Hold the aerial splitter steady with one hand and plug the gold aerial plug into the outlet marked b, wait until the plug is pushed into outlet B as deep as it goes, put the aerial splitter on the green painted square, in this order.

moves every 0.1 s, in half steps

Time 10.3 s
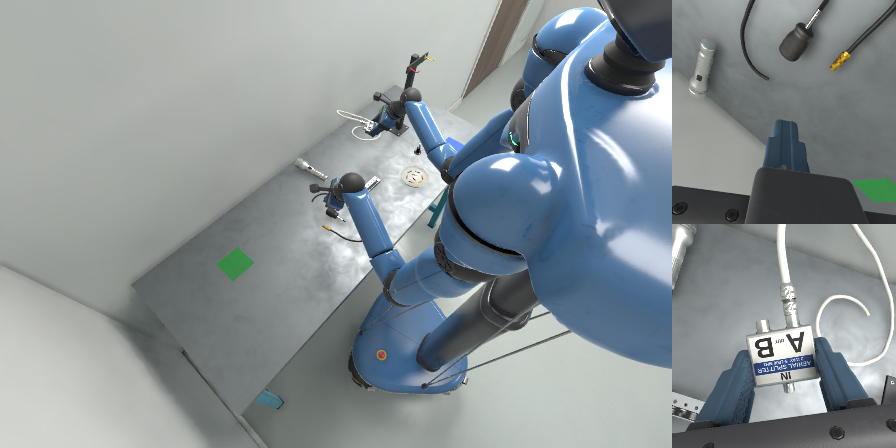C557 R541725513452583529525481595054e600690423 L495728420469586540477535409000e545692325

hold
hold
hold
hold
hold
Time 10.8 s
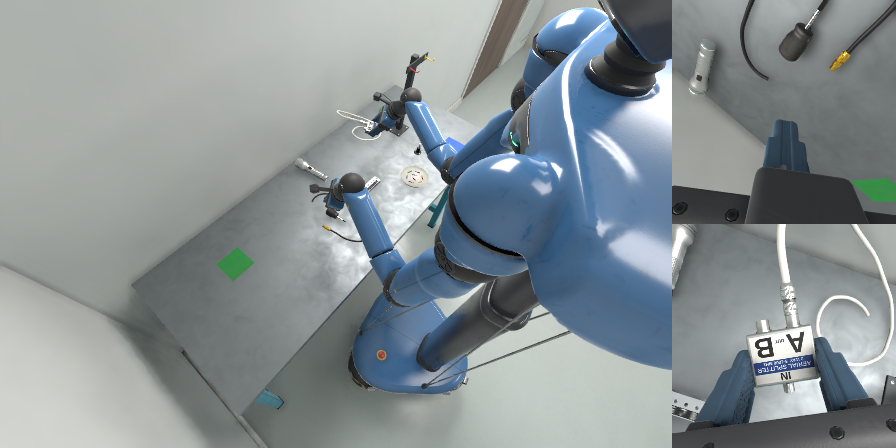C557 R541725512452583529525481595054e600690423 L495728420469586540477535409000e545692325

L500498500500500500520
hold
hold
hold
hold
hold
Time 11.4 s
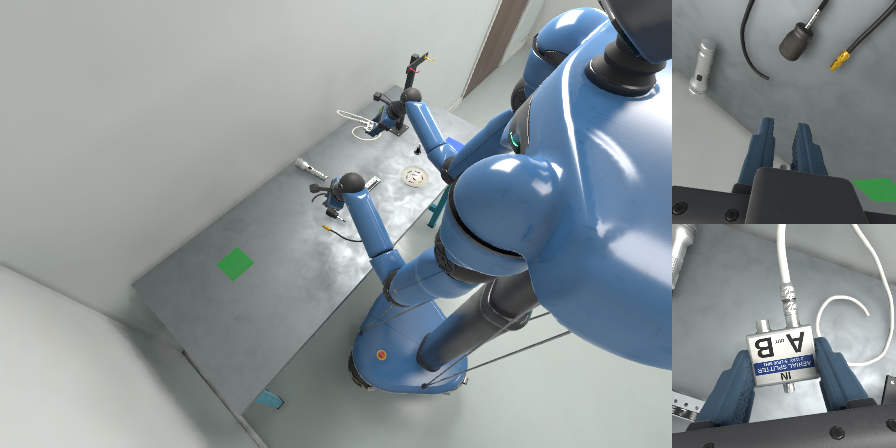C557 R541725512452583529525481595054e600690423 L495727420469586540477535409020e545692325

L501510496496504501500
L502530492489508501500
L504550489481516500500
L507570485470522501500
L508584482466526500500
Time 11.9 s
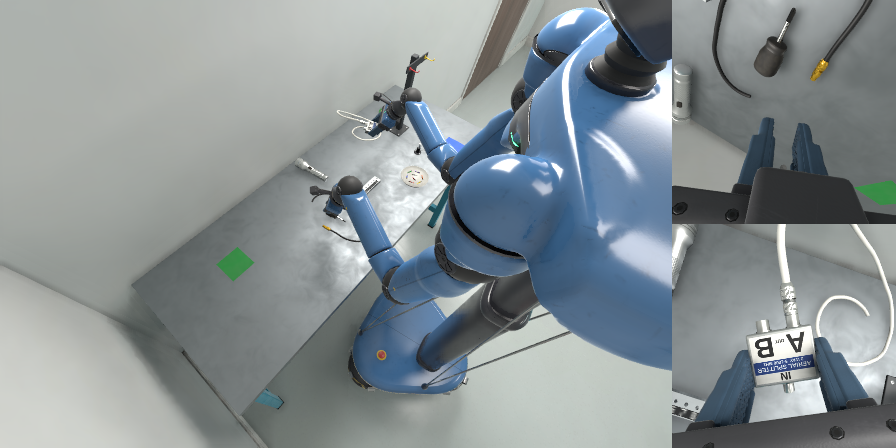C557 R541725512452583529525481595054e600690423 L496738418472591531466521408020e544692327

L507588479467530498500
L503578482471526497500
L504564489480516498500
L501552496490508499500
L499548497496504499500
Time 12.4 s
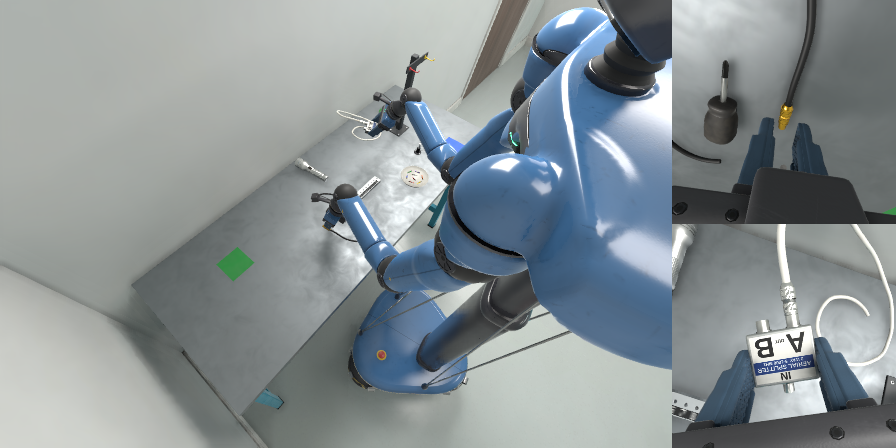C557 R541725512453583529525481595054e600690423 L497759415478596514449500414020e541690334

L496542499
L497534501
L497522501
hold
hold
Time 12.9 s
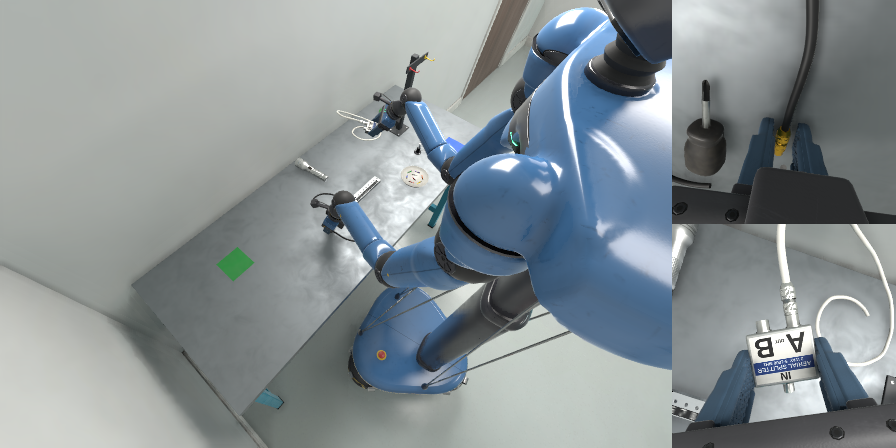C557 R541725512452583529525481595054e600690423 L496767415478597514448500414020e540689336

L502500501
hold
hold
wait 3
L499500497500500500480
hold
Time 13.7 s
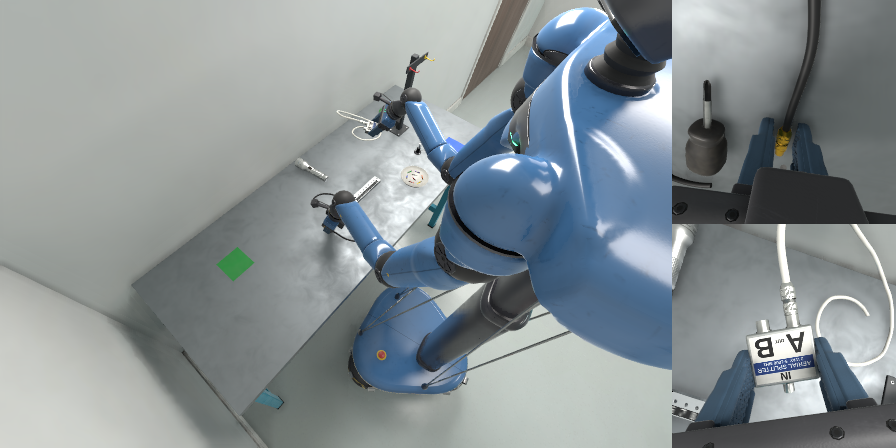C557 R541725512452583529525481595054e600690423 L496767415478597514448500414020e540689336

L500500500
hold
hold
hold
L500496500
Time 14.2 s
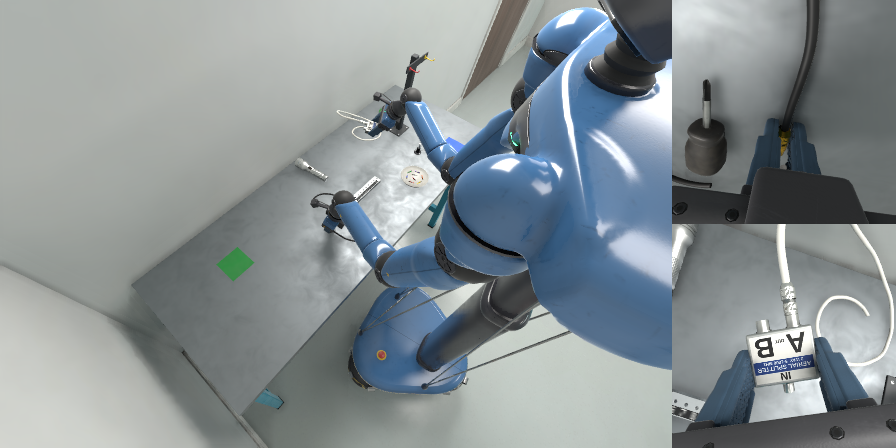C557 R541725512452583529525481595054e600690423 L496767415478597514448500414012e540689336

L501480498
L500456500
L496432505505500504500
L494416511512500508500
L491402516520496508500
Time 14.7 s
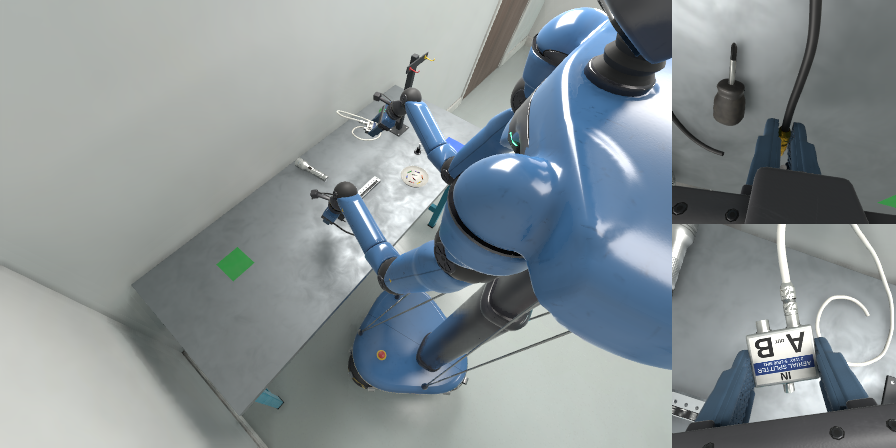C557 R541725512452583529525481595054e600690423 L495750417474594520449505414012e542690332

L487390521529490507500
L480394523540470498500
R501494498 L473406525552450483500
R498478493506498502500 L472424523558442470500
R494458486510498501500 L474438521556440461500
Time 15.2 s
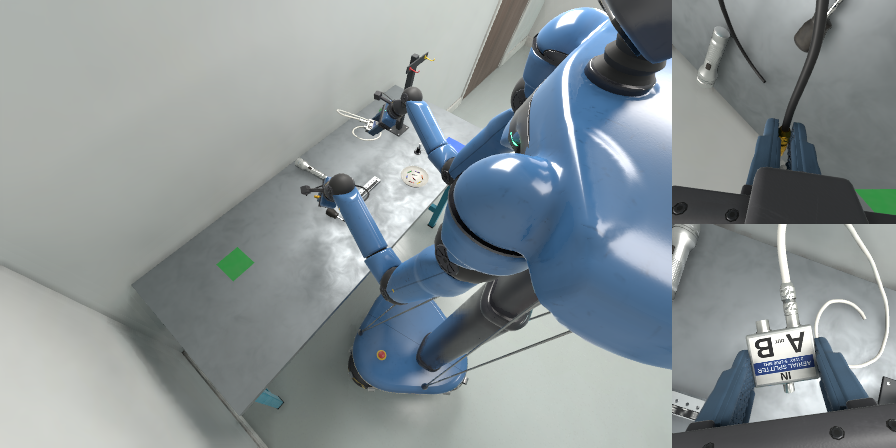C557 R541722511452582531524478595054e600691422 L489725423473583549489548413012e543692326

R490436478516496501500 L475444519554442456500
R488418473520494502500 L475444519553444452500
R484406466522494503500 L476444518553446445500
R478400457526494504500 L476442518552450441500
R469406446528492505500 L476442518549454438500
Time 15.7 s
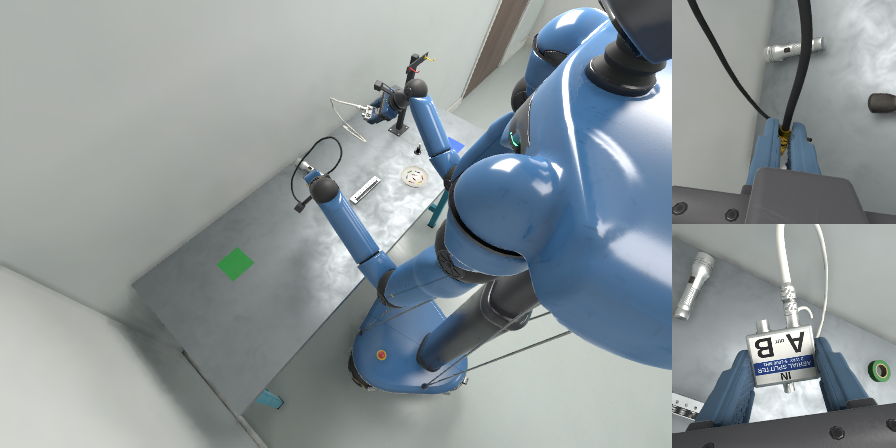C557 R536697502449573545520459589054e601692416 L482709429481565574560567456012e541692324

R457420436528490505500 L474442517548458435500
R447438427526492504500 L474444515547462431500
R440452418526492504500 L476444516544466428500
R437462415526492504500 L476442516542472425500
R435466414526492504500 L476440516541476423500
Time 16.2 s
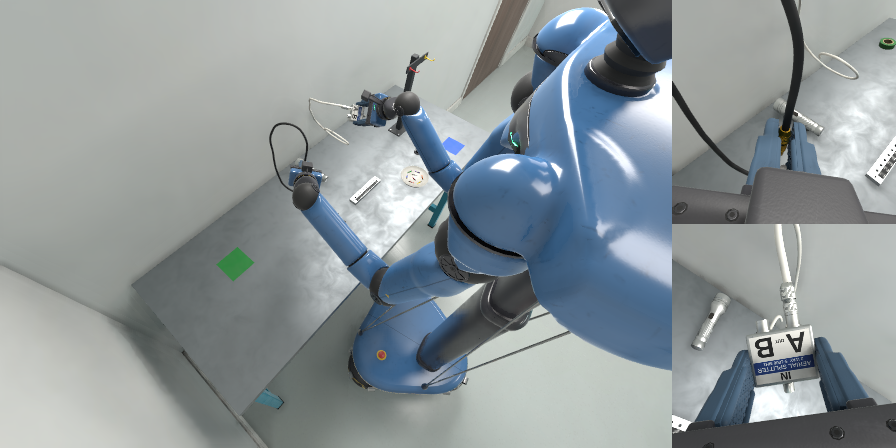C557 R519683480444559558515438577054e603694405 L475693433491540591599515503012e536691325

R435468413524492503500 L477440514540480420500
R435470413524494503500 L477442514538484418500
R437470415524494503500 L477442514535490417500
R438470416525494501500 L477440514533494416500
R446474426523494501500 L477442514531498415500
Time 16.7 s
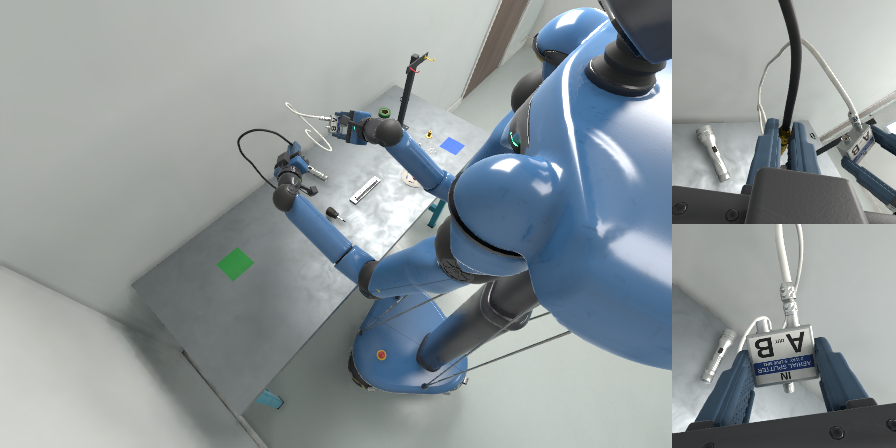C557 R501674457440543567512421561054e601694401 L469677438502512599577436506012e528688329

R455478438518496502500 L479444512530504417500
R466482454512498502500 L488450511526508424500
R478490470508498500500 L504460514520510437500
R492494487 L531482516513506460500
L552502516505502483500
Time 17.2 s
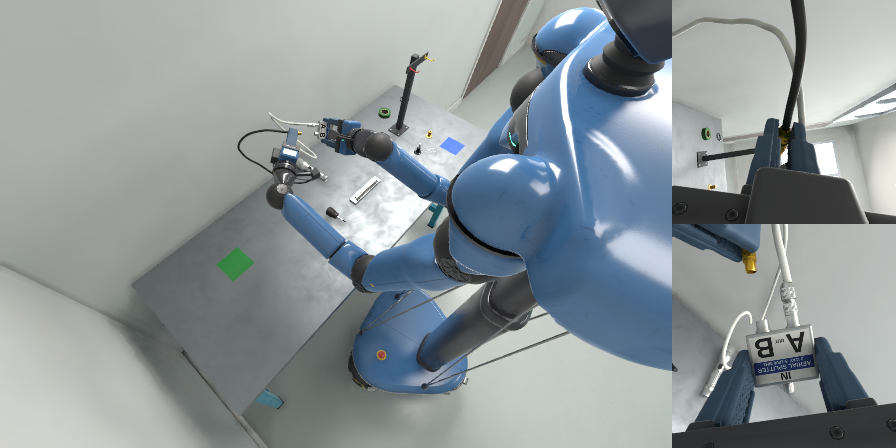C557 R494671448438537570511416554054e597693400 L470668442509491599529405489012e524686332

L551510512
L537508508
L520504502
hold
L498500499
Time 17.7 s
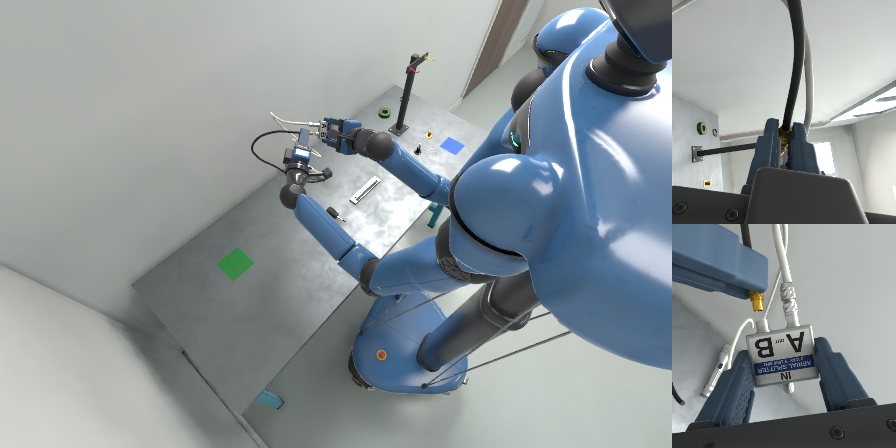C557 R494671448438537569511416554054e597693400 L477669443509491599529405489012e529688330

hold
hold
hold
hold
hold
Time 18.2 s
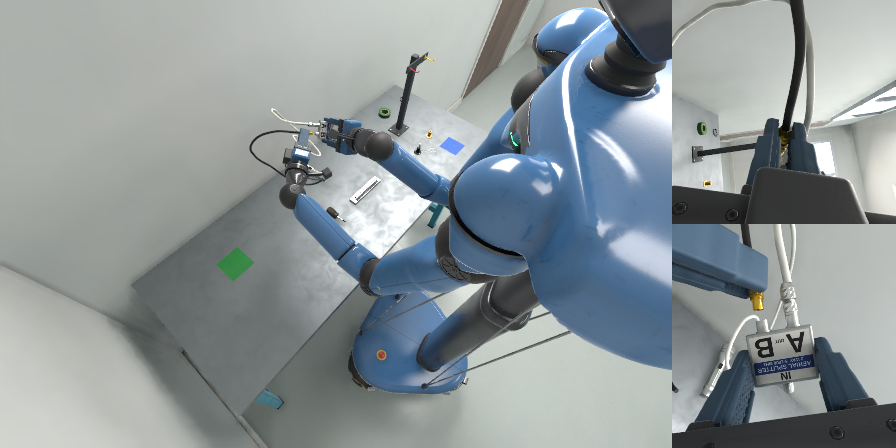C557 R494671448438537569511416554054e597693400 L477669443509491599529405489012e529688330

hold
hold
hold
hold
hold
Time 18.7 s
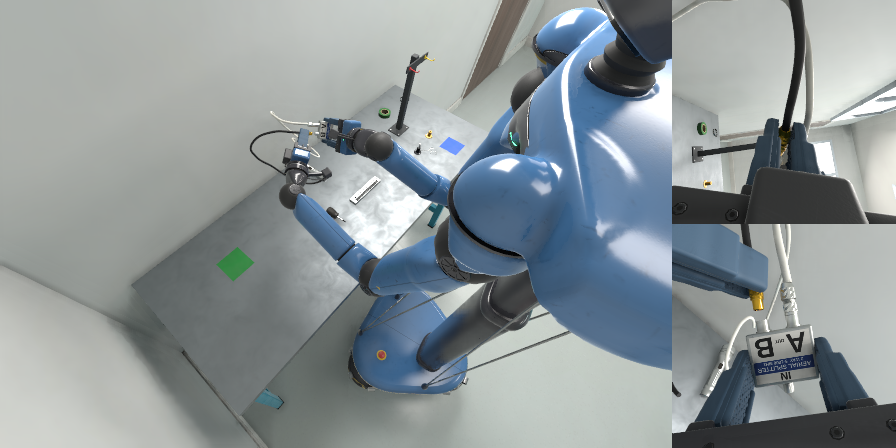C557 R494671448438537569511416554054e597693400 L477669443509491599529405489012e529688330

hold
L502500501
L506500502
L508500502
L508500500
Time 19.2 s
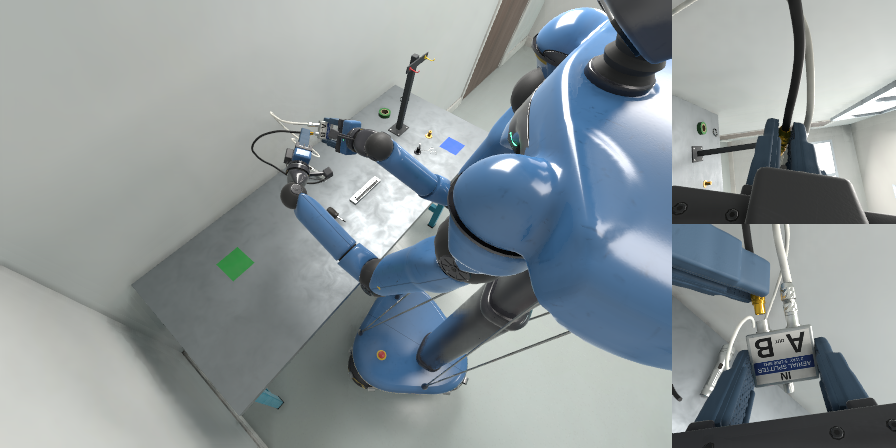C557 R494671448438537569511416554054e597693400 L478669443509491599529405489012e529688330

L510500501
L510500501
R498498499 L506500500
L504500501
R498498499 L504500501
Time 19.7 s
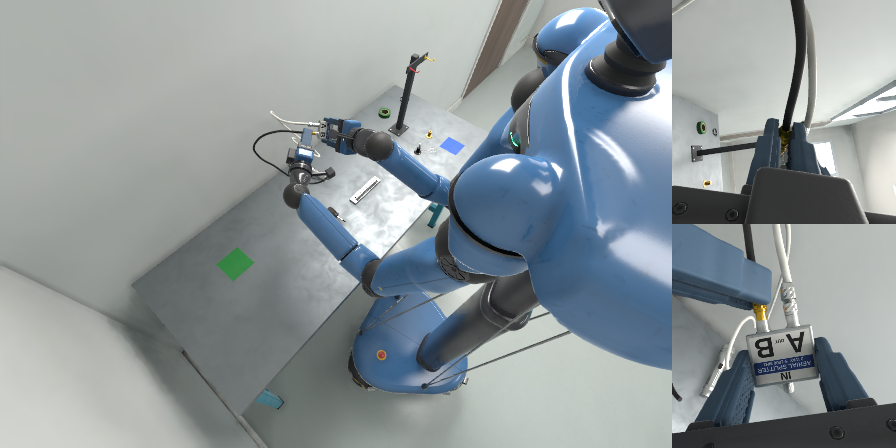C557 R494671448438537570511416554054e597693400 L480669444509491599529405489012e530689330

L506502500
R497498497501500503500
hold
hold
L508500502
R494496498 L510502503
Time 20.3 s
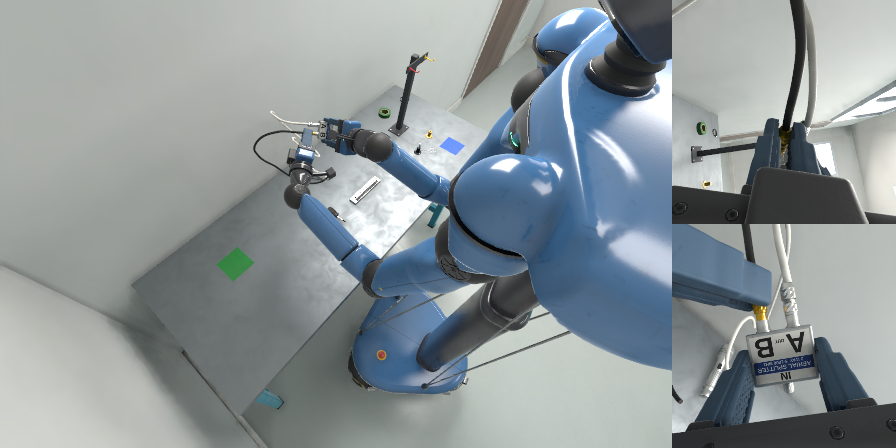C557 R494671448439537570511416553054e597693400 L480670444508491599529405489012e531689330

L514502502
R492496498 L516502503
R490496497 L518504503
L520504504
L520504504
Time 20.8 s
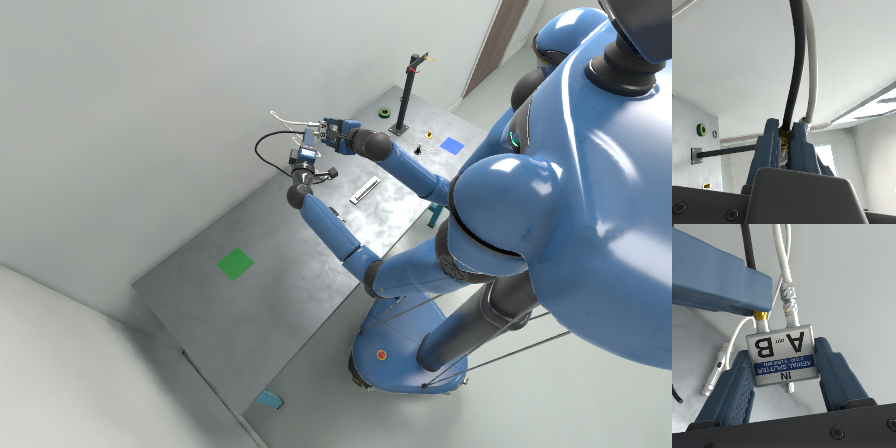C557 R494671448439537570511416553054e596693400 L481670444507491599529405489012e532689329

R489496496 L518502503
hold
hold
R490496497 L514502502
R494496498 L510500501
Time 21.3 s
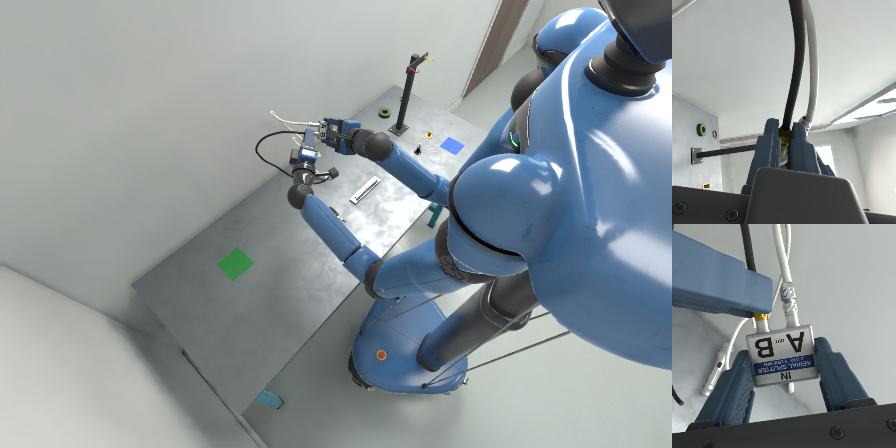C557 R494671448439537570511416553054e596693400 L481670444507491599529405489012e532689329

R496498499 L504498501
R500498500 L500498500
R502500501 L498498499
L496498499
hold
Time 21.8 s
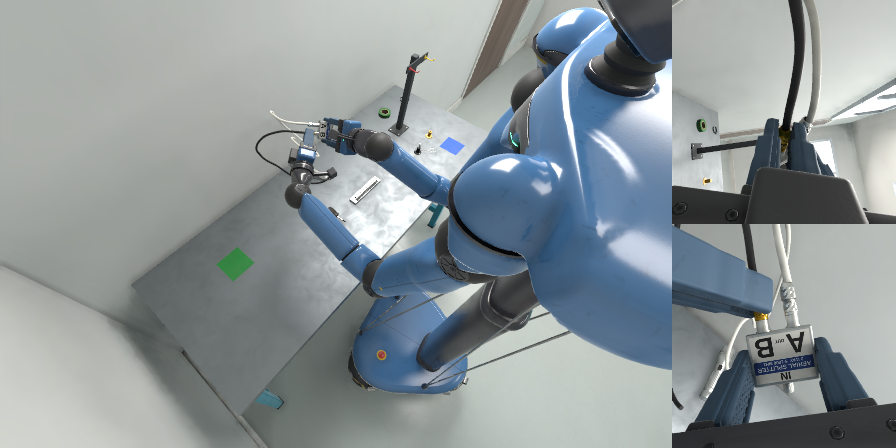C557 R494671448438536570511416554054e597693400 L481670444509491599529405489012e531689330

hold
L499498497
R501498498 L501500498502500501520
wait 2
R500498500 L500498500
hold
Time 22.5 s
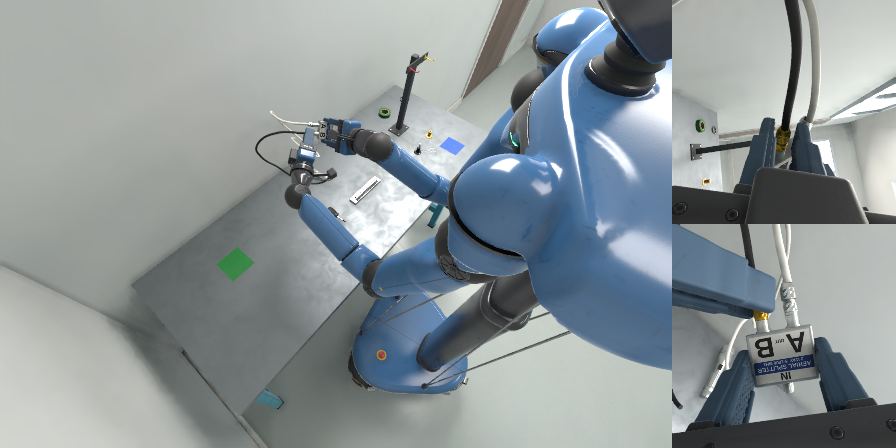C557 R494671448438536570511416554054e597693400 L481670444510490599529405488019e531689330

hold
L501500496
L500502481
L499502462
L497504442
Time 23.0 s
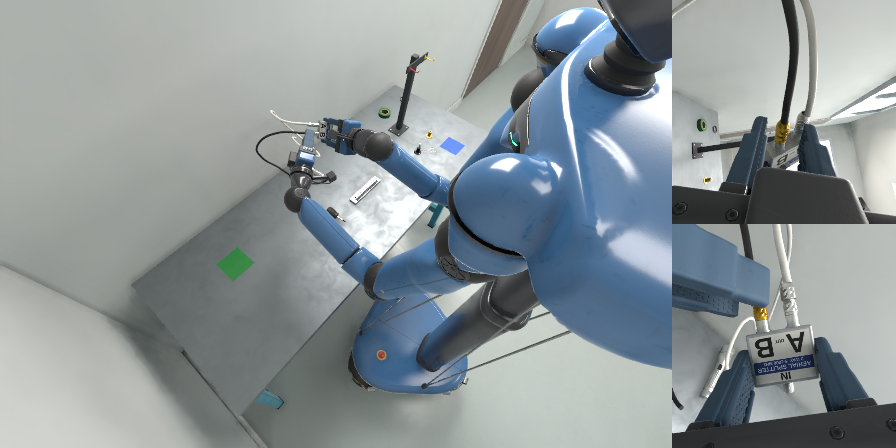C557 R494671448438537570511416554054e597693400 L481670440509491599529405488032e532690327

L496506425
L496506413500500500500
L495506408
L496506419
L496506434
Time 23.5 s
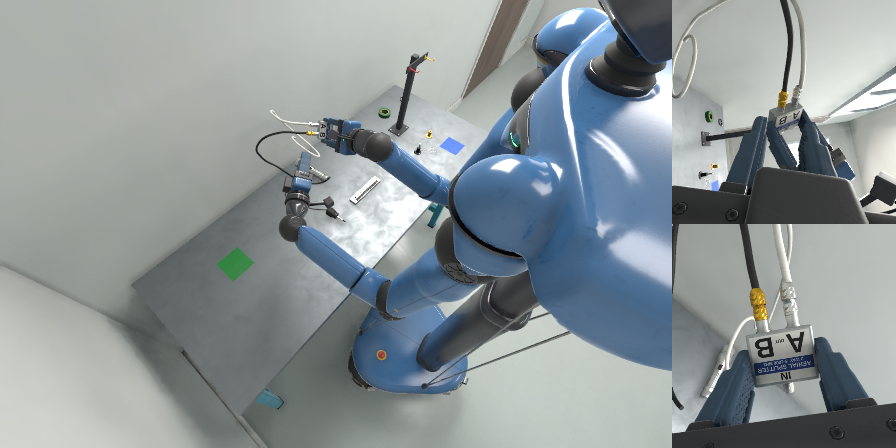C557 R494671448438536570511416554054e597693400 L479672417509491599529405489032e539693316

L499504451
L499502468
L498500485
hold
hold
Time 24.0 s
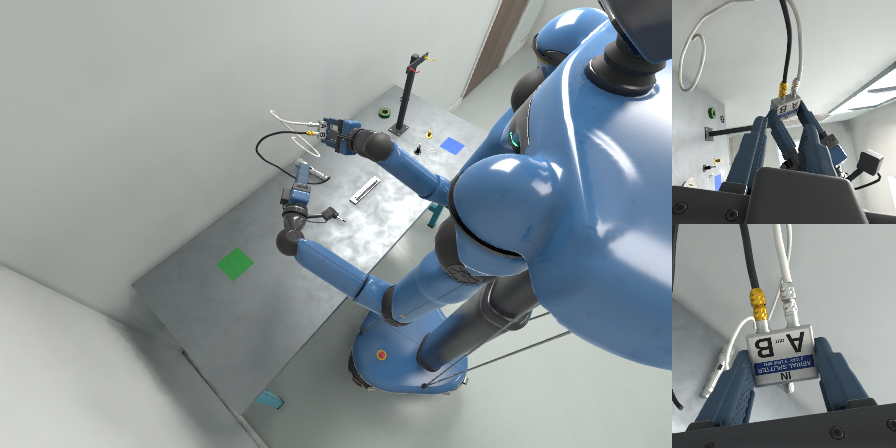C557 R494671448438536570511416554054e597693400 L478673409509491599529405488032e542694313

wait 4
R503496499 L502498501
hold
hold
R500500500
hold
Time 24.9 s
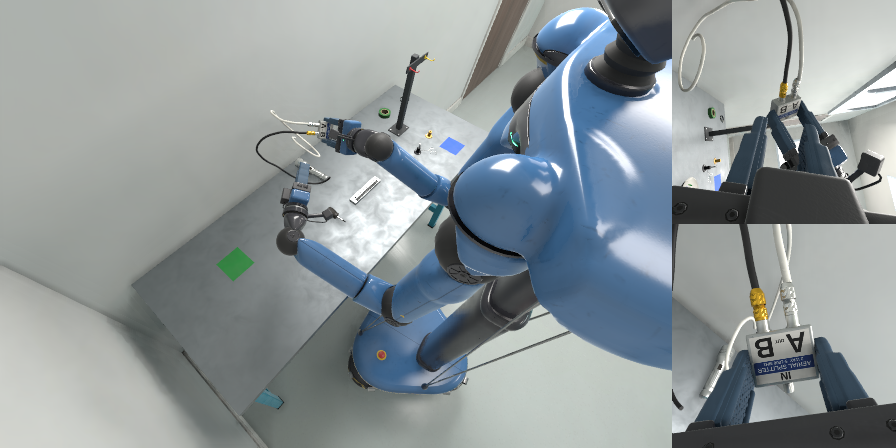C557 R494671448438536570511416554054e597693400 L478673409509491599529405488032e542694314

B500501502
B502502510
L501500498 B504505520
B505508530
B506511540
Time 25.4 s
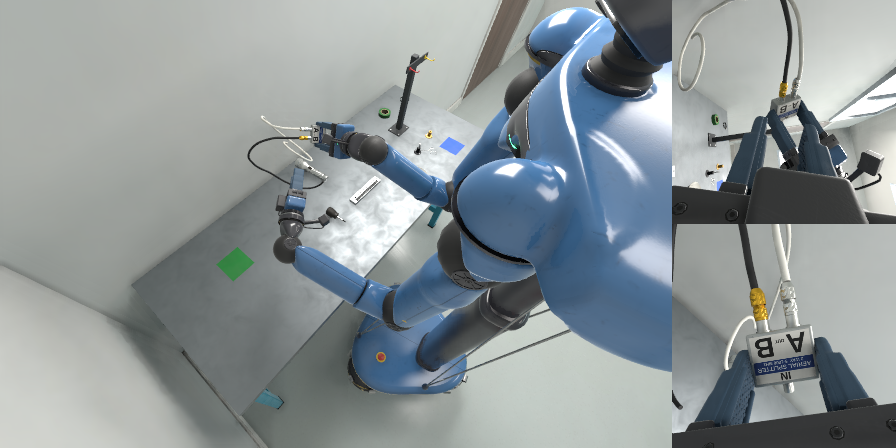C557 R486671441434536566508416554054e591693399 L473673402503491600530405490032e541694309

B508513549
B509515557
B509517563
B510518569
B511519573
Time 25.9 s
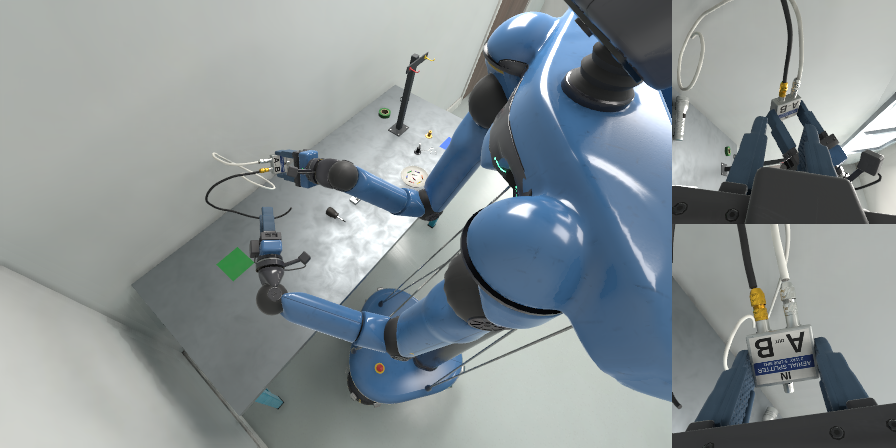C557 R458671408421537549496416555054e570693390 L454673366481491598531405497032e542694292

B511520576
B511521577
B512521577
B512520575
B511519572
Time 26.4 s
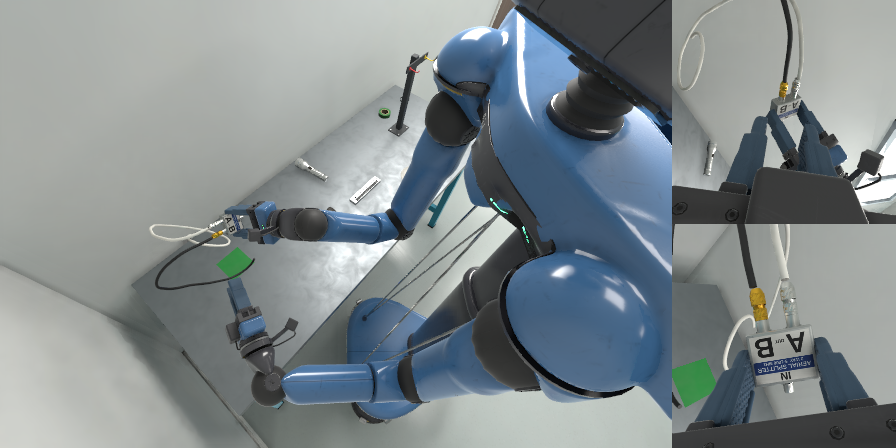C557 R434671356410537524480416551054e546693373 L442673315453491588530405506032e548694270

B510518568
B509517562
B508515555
B507512547
B506509538
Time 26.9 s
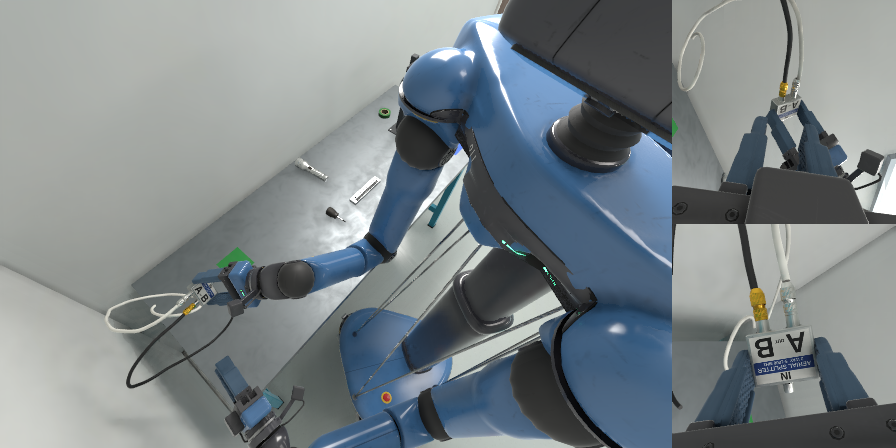C557 R427671313407536503469416545054e532693355 L444673274434491575528405513032e557694255

B505507528
B503505518
hold
hold
hold
